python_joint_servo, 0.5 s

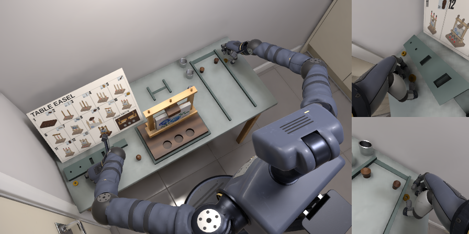R joints 40 55 -63 57 76 -23 14, 592 -478 32, 4 17 -98, 98 -21 0, 19, tips 16 23 106, 17 71 107, 6 44 74, -10 40 66, -21 39 59. L joints 67 37 -116 71 46 -69 133, 550 371 5, 0 0 -100, -31 -95 0, 18, tips 17 -24 106, 17 -70 108, 6 -44 74, -10 -40 66, -21 -39 60. Torso joints 764. Base. Camera 105 339 1405, 28 -27 -92, -67 -74 1
right.servo_j([0.691, 0.953, -1.105, 1.003, 1.332, -0.409, 0.251])
right.gripper.move(0.019)
right.move_thumb(0.016, 0.023, 0.106)
right.move_index(0.017, 0.071, 0.107)
right.move_middle(0.006, 0.044, 0.074)
right.move_ring(-0.010, 0.040, 0.066)
right.move_little(-0.021, 0.039, 0.059)
left.servo_j([1.176, 0.647, -2.020, 1.243, 0.806, -1.201, 2.325])
left.gripper.move(0.018)
left.move_thumb(0.017, -0.024, 0.106)
left.move_index(0.017, -0.070, 0.108)
left.move_middle(0.006, -0.044, 0.074)
left.move_ring(-0.010, -0.040, 0.066)
left.move_little(-0.021, -0.039, 0.060)
torso.move(0.764)
base.move(0.000, 0.000, 0.000)

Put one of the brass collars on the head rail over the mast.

right.servo_j([0.691, 0.952, -1.105, 1.002, 1.332, -0.409, 0.250])
right.move_index(0.016, 0.071, 0.107)
right.move_ring(-0.010, 0.040, 0.065)
right.move_little(-0.020, 0.039, 0.060)
left.servo_j([1.151, 0.628, -2.016, 1.203, 0.798, -1.182, 2.326])
left.gripper.move(0.015)
left.move_thumb(0.018, -0.028, 0.106)
left.move_index(0.017, -0.067, 0.108)
left.move_middle(0.006, -0.044, 0.075)
left.move_little(-0.021, -0.039, 0.059)
